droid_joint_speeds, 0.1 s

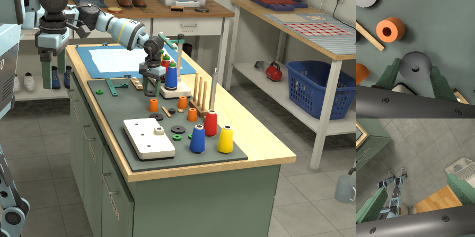R joints -9 130 31 92 -52 95 -159, 400 -407 433, 0 0 -100, 0 -100 0, 110. L joints 94 47 -103 60 -85 74 -107, 554 439 68, 0 1 -100, -86 50 0, 55. Torso joints 509. Base. Camera 802 -1658 936, -5 90 -42, 99 9 8

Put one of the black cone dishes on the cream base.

[-0.02, 0.01, 0.00, 0.00, 0.00, -0.01, 0.00, 0.00, 0.35, -0.10, -0.19, 0.53, 0.07, 0.12, 0.59, 0.59, 0.004, 0.000, 0.000, 0.00]
